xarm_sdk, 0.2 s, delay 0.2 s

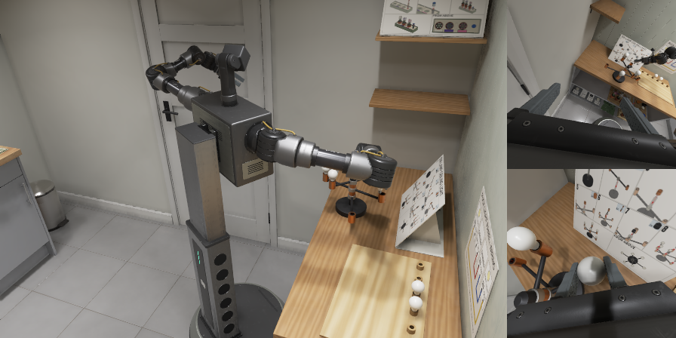R 597 -334 211, 67 -1 -74, -3 -100 -1, 43. L 388 508 519, 59 -59 -56, -64 -76 13, 110. Base. Camera -640 -1332 1186, 44 75 -50, 85 -53 -5
right.set_servo_cartesian([597.2, -333.9, 211.1, -179.2, -42.3, -2.4])
right.set_gripper_position(334)
left.set_servo_cartesian([388.5, 507.9, 519.3, 166.8, -55.2, -29.2])
left.set_gripper_position(850)
base.move(0.0, 0.0, 0.0)

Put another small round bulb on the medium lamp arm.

right.set_servo_cartesian([616.2, -334.0, 204.1, -179.2, -42.4, -2.3])
right.set_gripper_position(288)
left.set_servo_cartesian([388.7, 508.2, 519.0, 166.7, -55.2, -29.1])
base.move(0.1, 0.0, 0.0)
